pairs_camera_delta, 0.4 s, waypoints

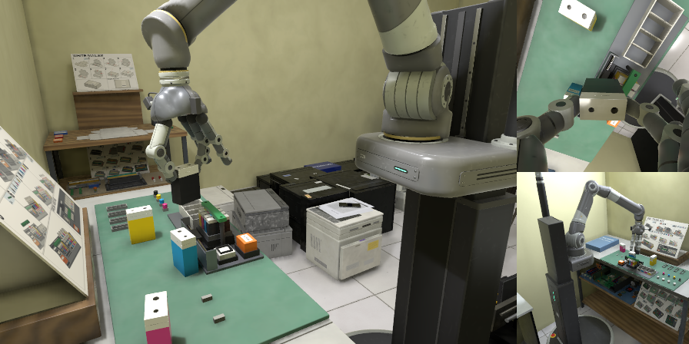R -162 -9 753, 4 95 30, 62 -26 74, 49, tips 0 -37 175, 30 95 176, 0 35 178, -30 104 173. Camera 394, -3 -96 -28

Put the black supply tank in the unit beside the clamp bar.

position x=+15 y=-4 z=+94 rotation rx=+1.1 ry=+22.6 rz=+6.2 grip=-15 thumb thumb_x=+0 thumb_y=+36 thumb_z=-14 index index_x=+0 index_y=+0 index_z=+0 middle middle_x=+0 middle_y=-51 middle_z=-25 ring ring_x=+0 ring_y=-1 ring_z=+0
